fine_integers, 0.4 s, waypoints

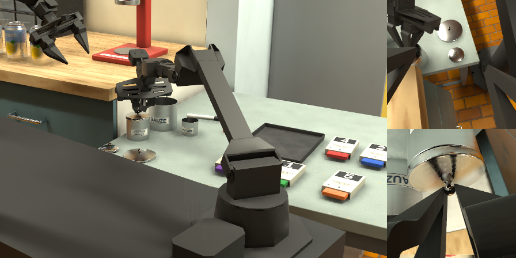R 447 138 86, 35 56 -75, -85 52 -1, 8. L 317 240 241, 5 -71 -70, -93 22 -29, 66. Camera -840 -988 643, 76 55 -34, 60 -80 3
44697,13788,8583,-12156,21563,4429,842,31736,24030,24098,14785,-21087,9270,6600

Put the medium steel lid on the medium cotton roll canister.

44708,13809,8375,-12161,21570,4423,0,31750,24022,24109,14783,-21091,9268,6600
